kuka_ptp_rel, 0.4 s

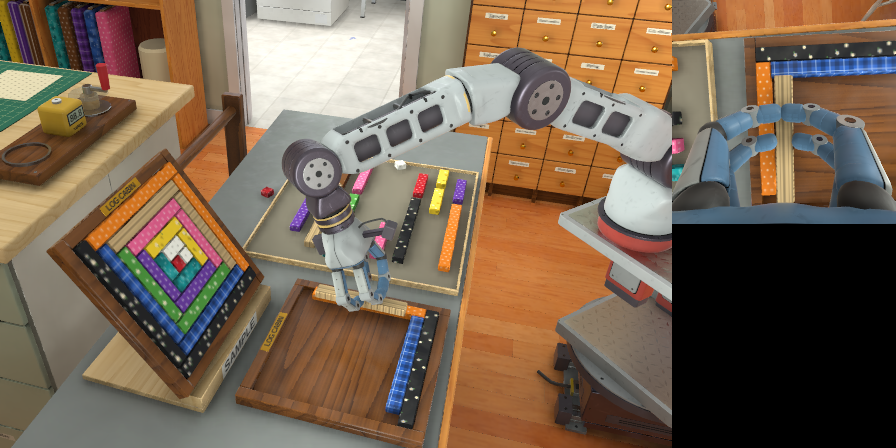R joints 7 59 47 16 93 -51, 992 -8 61, -29 31 -91, 74 68 0, 0, tips 18 -9 130, 18 4 130, -18 16 131, -18 -16 131. Torso joints 290. Base. Camera 1444 629 758, -42 -70 -58, -87 50 2

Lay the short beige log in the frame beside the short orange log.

PTP_REL {A1 -0.38, A2 -0.08, A3 0.84, A4 -0.05, A5 -0.88, A6 -0.81}
